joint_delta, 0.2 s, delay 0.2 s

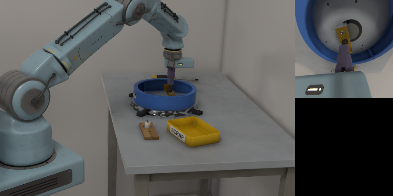R joints 1 54 20 65 -39 75 -57, 702 100 91, -1 0 -100, -83 56 1, 0. Torso joints 459. Camera -506 -1114 609, 63 70 -32, 75 -66 3

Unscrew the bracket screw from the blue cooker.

R466482414518582477860500
